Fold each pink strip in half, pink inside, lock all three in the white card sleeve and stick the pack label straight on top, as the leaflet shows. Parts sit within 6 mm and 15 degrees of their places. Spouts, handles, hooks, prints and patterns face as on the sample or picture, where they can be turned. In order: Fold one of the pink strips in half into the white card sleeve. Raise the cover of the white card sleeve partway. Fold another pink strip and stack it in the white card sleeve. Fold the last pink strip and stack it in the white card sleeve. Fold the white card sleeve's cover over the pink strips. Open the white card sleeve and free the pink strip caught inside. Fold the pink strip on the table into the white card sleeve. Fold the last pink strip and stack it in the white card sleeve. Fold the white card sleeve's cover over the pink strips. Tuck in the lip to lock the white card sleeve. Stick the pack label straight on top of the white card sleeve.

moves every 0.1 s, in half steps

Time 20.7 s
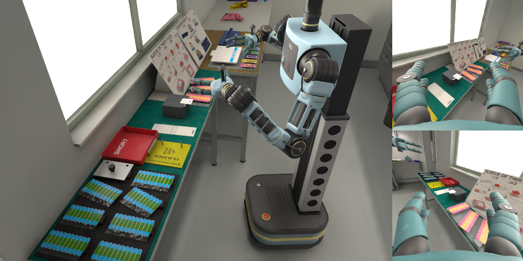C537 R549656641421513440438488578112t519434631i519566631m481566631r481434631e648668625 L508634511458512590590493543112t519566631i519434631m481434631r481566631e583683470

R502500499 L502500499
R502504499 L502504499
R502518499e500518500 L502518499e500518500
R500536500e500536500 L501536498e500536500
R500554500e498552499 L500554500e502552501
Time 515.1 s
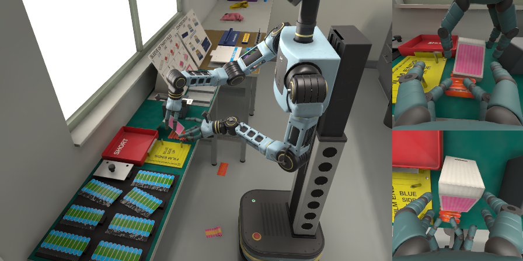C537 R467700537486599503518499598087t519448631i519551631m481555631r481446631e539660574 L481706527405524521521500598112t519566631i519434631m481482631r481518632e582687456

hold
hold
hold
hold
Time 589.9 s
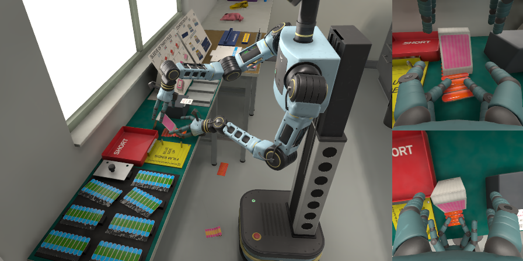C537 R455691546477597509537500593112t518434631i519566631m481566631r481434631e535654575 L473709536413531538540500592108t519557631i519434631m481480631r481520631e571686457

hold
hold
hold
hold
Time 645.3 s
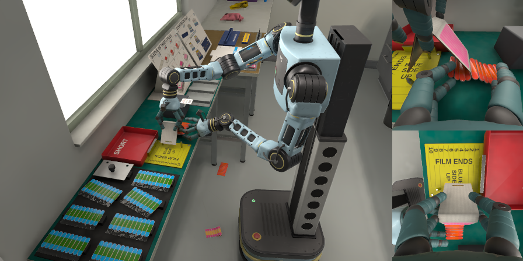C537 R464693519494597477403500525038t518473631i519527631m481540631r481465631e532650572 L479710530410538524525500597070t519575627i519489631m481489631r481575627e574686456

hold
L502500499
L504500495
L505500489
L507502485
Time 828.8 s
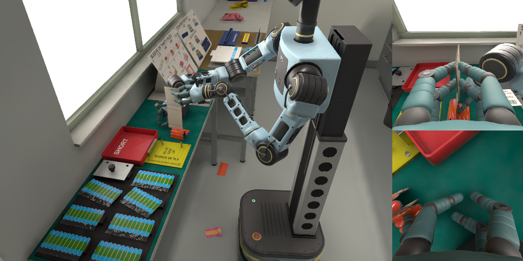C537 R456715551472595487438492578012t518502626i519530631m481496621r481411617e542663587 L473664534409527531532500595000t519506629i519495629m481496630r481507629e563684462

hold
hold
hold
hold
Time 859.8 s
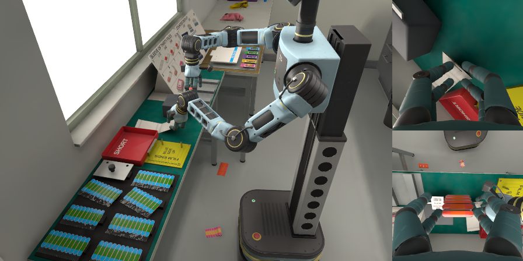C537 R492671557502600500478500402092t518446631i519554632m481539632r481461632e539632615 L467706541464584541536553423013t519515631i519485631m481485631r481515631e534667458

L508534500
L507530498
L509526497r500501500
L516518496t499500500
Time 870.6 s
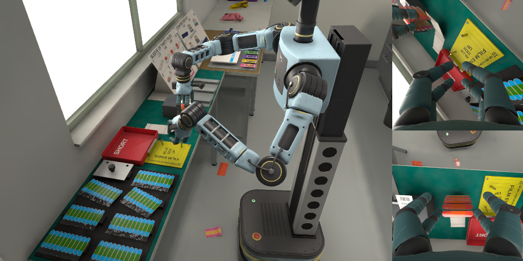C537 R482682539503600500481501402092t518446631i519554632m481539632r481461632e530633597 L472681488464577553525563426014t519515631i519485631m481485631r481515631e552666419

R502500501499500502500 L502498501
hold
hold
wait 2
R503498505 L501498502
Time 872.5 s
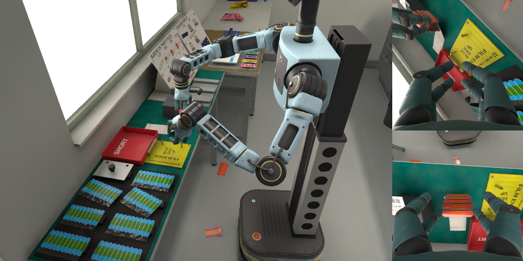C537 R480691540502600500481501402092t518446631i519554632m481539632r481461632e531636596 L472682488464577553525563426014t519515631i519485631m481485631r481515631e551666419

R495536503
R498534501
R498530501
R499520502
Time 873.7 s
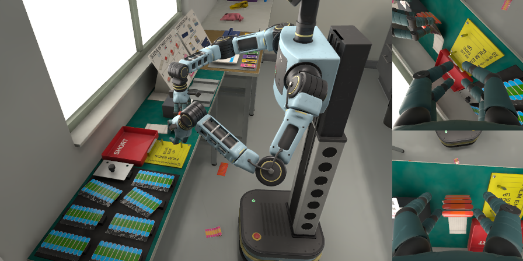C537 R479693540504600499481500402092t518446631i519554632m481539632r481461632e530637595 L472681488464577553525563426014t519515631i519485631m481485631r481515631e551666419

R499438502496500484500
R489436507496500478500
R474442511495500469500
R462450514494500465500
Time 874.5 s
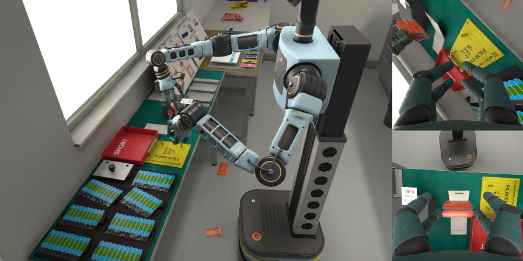C537 R471678543533594493481500402092t518446631i519554632m481539632r481461632e525626576 L472681488464577553525563426014t519515631i519485631m481485631r481515631e551666419

R503496503501500498500
hold
hold
hold
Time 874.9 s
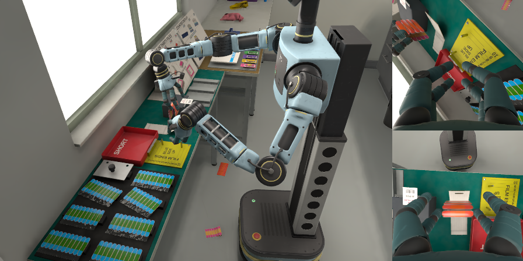C537 R471677543534594494481500402092t518446631i519554632m481539632r481461632e525625574 L472681488464577553525563426014t519515631i519485631m481485631r481515631e551666419

L503498505502500501500
L505498516508502502500e500500500
L512494541518506503500e506506502
L523488570534510506500e513512506
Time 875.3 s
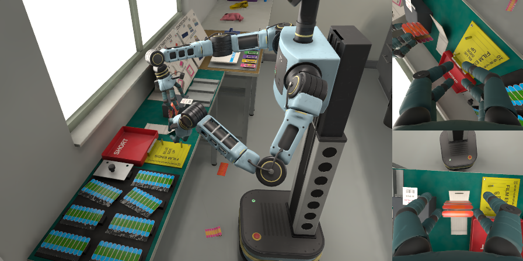C537 R471677543534594494481500402092t518446631i519554632m481539632r481461632e525626574 L473681492464573558523567430014t519515631i519485631m481485631r481515631e552667419

L534476600550512509500e522520511
L544462618568512510500e529526513
L551442626583506510500e540530514
L554422619596498506500e547534516
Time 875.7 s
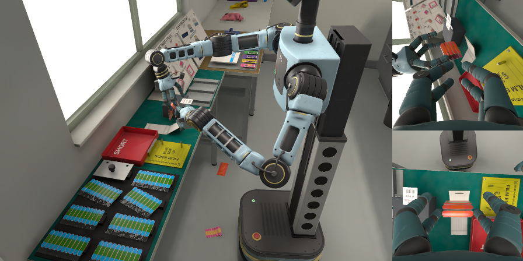C537 R471677543534594494481500402092t518446631i519554632m481539632r481461632e525626574 L480674512465543583515590459014t519515631i519485631m481485631r481515631e556670420

L549404599606486503500e555534519
L538400566612472494500e563534521
L522408523613456484500e569534521
L503432482609440471500e573532522
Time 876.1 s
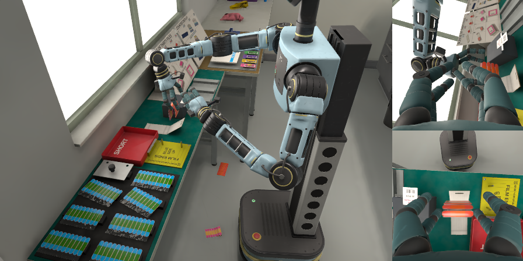C537 R471677543534594494481500402092t518446631i519554632m481539632r481461632e524625574 L485657523450490586521595523014t519515631i519485631m481485631r481515631e566676423

L487468446598430459500e574528525
L484508422585424448500e575524527
L488548409571422440500e573520527
L499584406554424433500e570516525
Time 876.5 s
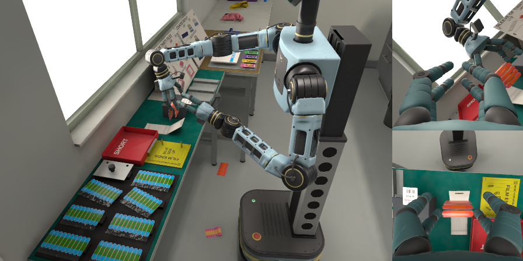C537 R471677543534594494481500402092t518446631i519554632m481539632r481461632e525625574 L482658509415477548524565572014t519515631i519485631m481485631r481515631e578680426

L515606410540430431500e562510523
L528612423529440433500e552506520
L537604440519450443500e543504517
L536584457512464453500e531504514
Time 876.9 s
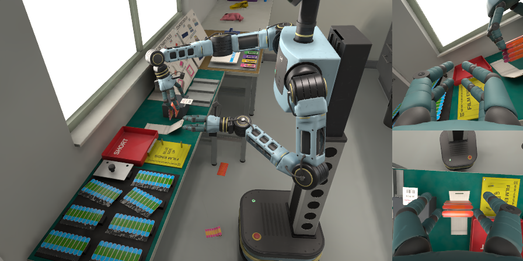C537 R471677543534594494481500402092t518446631i519554632m481539632r481461632e525625574 L485676496401505516517544588014t519515631i519485631m481485631r481515631e588681429

L529556473507476469500e520502510
L519530487
L510512495500494492500
hold
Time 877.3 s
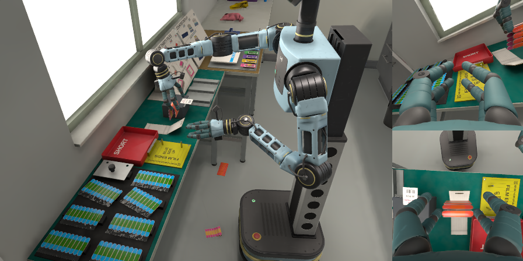C537 R471677543534594494481500402092t518446631i519554632m481539632r481461632e524625574 L488682493402516509515541590014t519515631i519485631m481485631r481515631e590681430

hold
hold
Lt500505500r500503500
Lt500506501r500504501
Lt500509502r500506501
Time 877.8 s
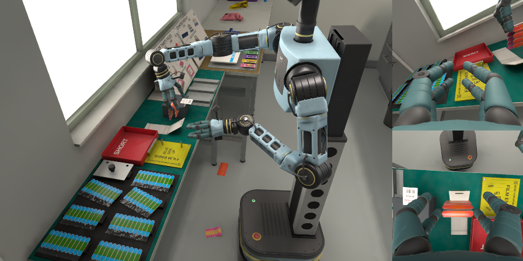C537 R471677543534594494481500402092t518446631i519554632m481539632r481461632e525625574 L488682493402516509515541590017t519518631i519485631m481485631r481517631e590681430

Lt500510502r500506501
Lt500510502r500506501
Lt500510501r500506501
Lt500510501r500506501
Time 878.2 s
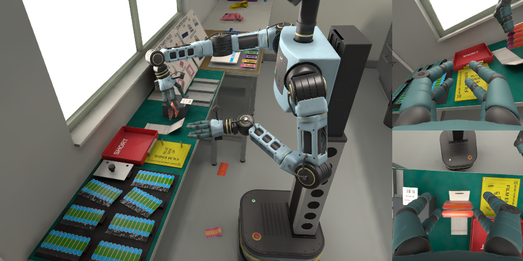C537 R471677543534594494481500402092t518446631i519554632m481539632r481461632e525625574 L488682493402516509515541590028t519530634i519485631m481485631r481523632e590681430

Lt500510501r500506501
Lt500510500r500506501
Lt500510500r500506501
Lt500510499r500506500
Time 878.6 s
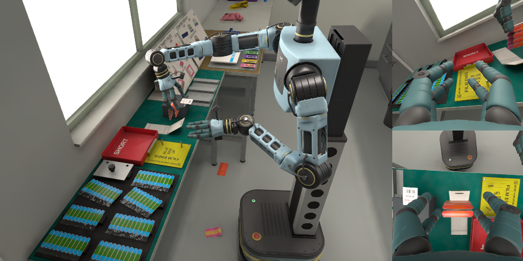C537 R471677543533594494481500402092t518446631i519554632m481539632r481461632e525625574 L488682493402516509515541590040t519541634i519485631m481485631r481530634e590681430

Lt500510499r500506500
Lt500510499r500506500
Lt500510498r500506500
Lt500510498r500506500
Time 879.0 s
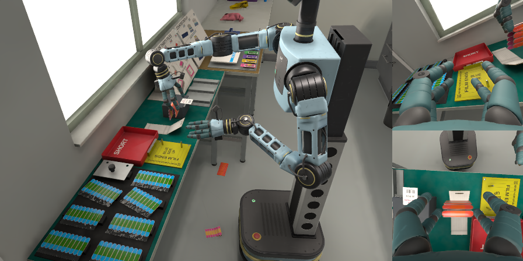C537 R471677543533594494481500402092t518446631i519554632m481539632r481461632e525625574 L488682493402516509515541590052t519553633i519485631m481485631r481536634e590681430

Lt500510497r500506500
Lt500510497r500506500
Lt500510497r500506500
Lt500510496r500506499
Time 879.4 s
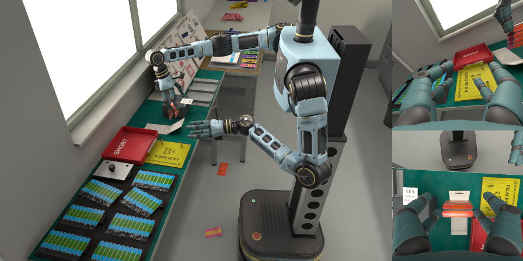C537 R471677543533594494481500402092t518446631i519554632m481539632r481461632e525625574 L488682493402516509515541590064t519565630i519485631m481485631r481542634e590681430

Lt500509496r500506499
Lt500509495r500506499
Lt500507497
Lt500505498r500504500
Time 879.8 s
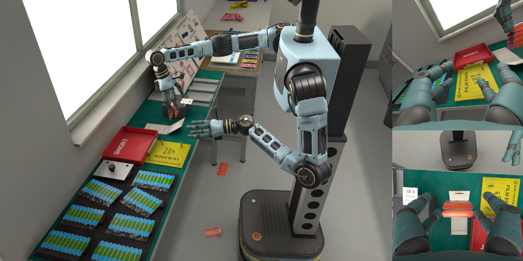C537 R471677543533594494481500402092t518446631i519554632m481539632r481461632e525625574 L488682493402516509515541590075t519576625i519485631m481485631r481549633e590681430

Lt500504499
Lt500504498r500503500
Lt500505497
Lt500505497r500503500
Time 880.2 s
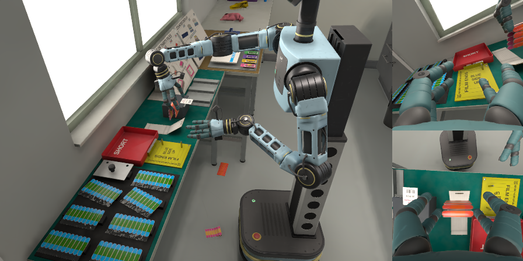C537 R471677543533594494481500402092t518446631i519554632m481539632r481461632e525625574 L488682493402516509515541590081t519582622i519485631m481485631r481552633e590681430

hold
Lt500496503r500506499
Lt500503498r500502500
Lr500502500
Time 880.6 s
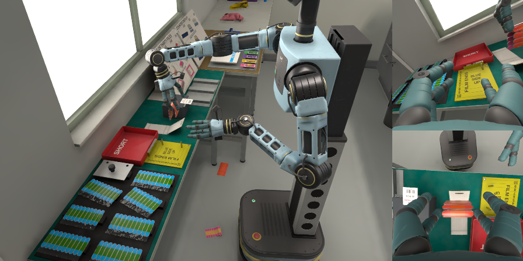C537 R471677543534594494481500402092t518446631i519554632m481539632r481461632e525625574 L488682493402516509515541590081t519582622i519485631m481485631r481556632e590681430

Lr500501500
Lt500503498r500502500
hold
Lr500502500
Lr500502500
Lr500502500
Lr500502500
Lr500502500
Lr500502500
Lr500503500
Lr500503499
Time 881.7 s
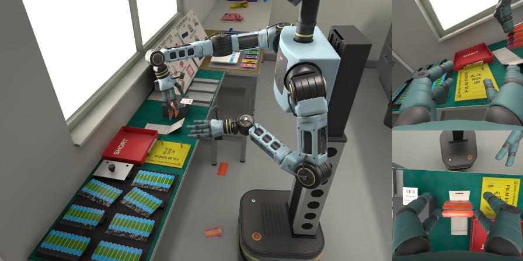C537 R471677543534594494481500402092t518446631i519554632m481539632r481461632e525625574 L488682493402516509515541590087t519588618i519485631m481485631r481562632e590681430

Lr500503499
L498500508r500504499
L492504525r500502499
L486506546r500502500
L480508565500502500500r500501500
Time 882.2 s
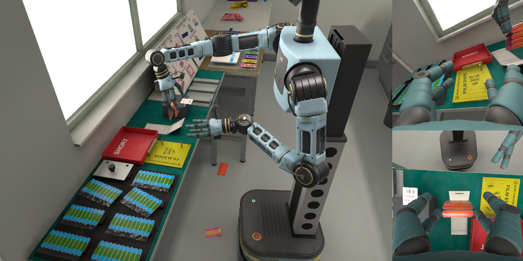C537 R471677543533594494481500402092t518446631i519554632m481539632r481461632e524625574 L487682495402516508514541590087t519588618i519485631m481485631r481565631e589682433

L475510576
L473512582500504500500
L474510580e459514567
L474510578e457510564
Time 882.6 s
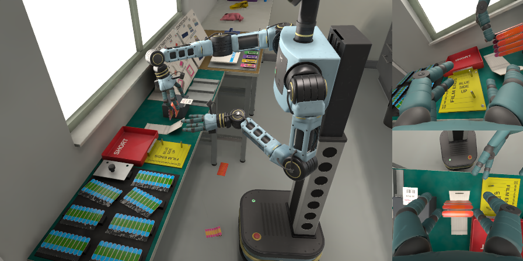C537 R471677543533594494481500402092t518446631i519554632m481539632r481461632e525625574 L483684508402516509515541590087t519588618i519485631m481485631r481566631e584686445

L474510572
L472512565
L470514551
L466516536
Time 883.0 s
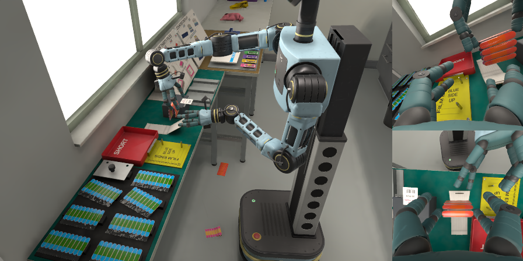C537 R471677543533594494481500402092t518446631i519554632m481539632r481461632e525625574 L477686521402516509515541590087t519588618i519485631m481485631r481566631e578686455

L473522519
L485528508
L498530501
L507530498
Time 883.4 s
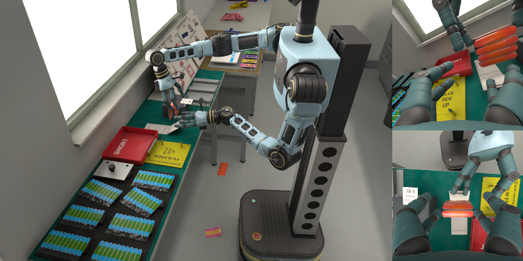C537 R471677543533594494481500402092t518446631i519554632m481539632r481461632e525625574 L473691523402516510516541590087t519588618i519485631m481485631r481566631e575686458

R504498501 L514530496
L516530496
L516530496
L515530498
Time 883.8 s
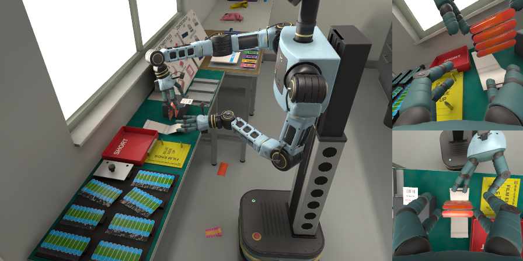C537 R471677543534594494481500402092t518446631i519554632m481539632r481461632e525625574 L475695523402516510516541590087t519588618i519485631m481485631r481566631e577686457

L513528498
L511528497
L509526497
L507524498
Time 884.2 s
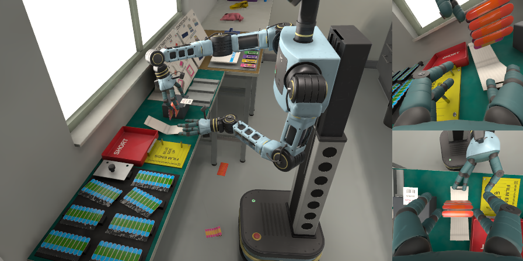C537 R471677543533594494481500402092t518446631i519554632m481539632r481461632e525625574 L477701522402516510516541590087t519588618i519485631m481485631r481566631e578686456

L507522498
L504520499
L504516499
hold
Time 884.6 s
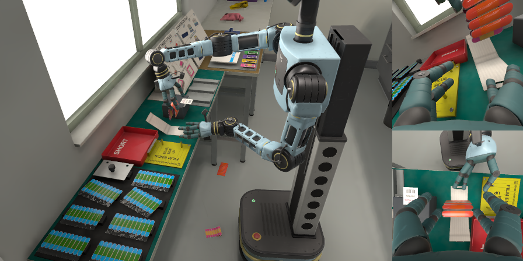C537 R471677543533594494481500402092t518446631i519554632m481539632r481461632e525625574 L478705522402516510516541590087t519588618i519485631m481485631r481566631e578686456

hold
Lr500501499
hold
hold
R509514497499500498500
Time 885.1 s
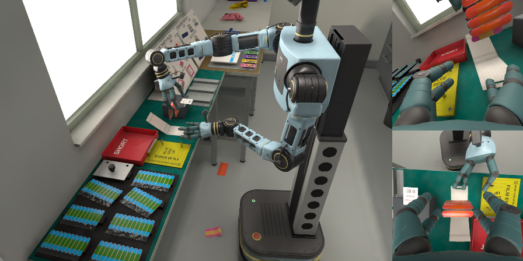C537 R471677543533594494481500402092t518446631i519554632m481539632r481461632e525625574 L478705522402516510516540590087t519588618i519485631m481485631r481565631e578686456

R517532493499500496500 Lr500501500
R526550491499502491500
R531560488499502491500
R526564489499502491500
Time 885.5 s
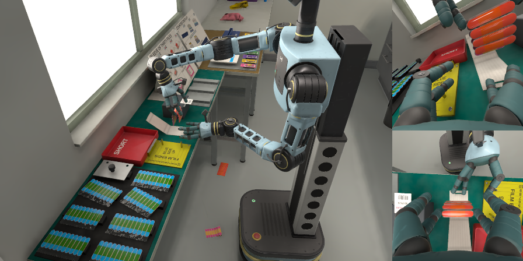C537 R475686542538592493480500402092t518446631i519554632m481539632r481461632e525630574 L478705522402516510516540590087t519588618i519485631m481485631r481565632e578686456

R519564491
R507560496
R498554501499500504500
R486550504501500511500
